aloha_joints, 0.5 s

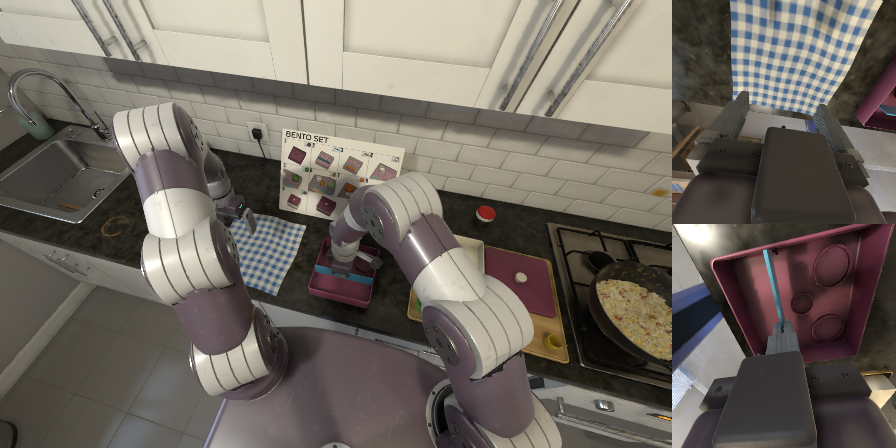R joints -42 44 21 91 0 24 -48, 369 88 78, 1 0 -100, 100 0 1, 2. L joints 35 32 17 97 0 34 -35, 395 426 167, 0 0 -100, 0 -100 0, 94. Torso joints 872. Base. Camera 14 21 828, 57 14 -81, 25 -97 0
[0.616, 0.560, 0.301, 1.685, 0.000, 0.596, -0.616, 1.00, -0.731, 0.766, 0.368, 1.587, -0.008, 0.413, -0.831, 0.03, 0.872, 0.000, 0.000, 0.000]

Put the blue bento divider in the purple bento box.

[0.616, 0.560, 0.300, 1.685, 0.000, 0.597, -0.616, 1.00, -0.725, 0.791, 0.371, 1.568, -0.008, 0.403, -0.836, 0.00, 0.872, 0.000, 0.000, 0.000]
